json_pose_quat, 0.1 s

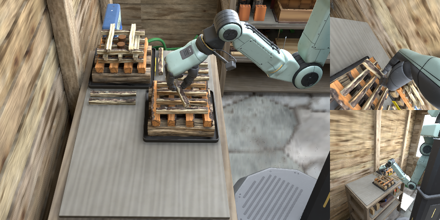R 410 317 176, 21 -16 -97, 63 78 1, 5, tips 20 39 148, 22 71 151, 8 54 76, -14 51 68. Base. Camera -137 1154 1015, 42 -59 -69, -81 -59 1
{"arm": {"position": [0.410, 0.317, 0.176], "rotation": [0.124, 0.333, 0.934, -0.039], "gripper": 0.005, "thumb": [0.020, 0.039, 0.148], "index": [0.022, 0.071, 0.151], "middle": [0.008, 0.054, 0.076], "ring": [-0.014, 0.051, 0.068]}, "base": [0.000, 0.000, 0.000]}

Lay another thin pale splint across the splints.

{"arm": {"position": [0.388, 0.288, 0.168], "rotation": [0.118, 0.405, 0.905, -0.052], "gripper": 0.000, "thumb": [0.021, 0.050, 0.145], "index": [0.023, 0.060, 0.147], "middle": [0.008, 0.054, 0.075]}}
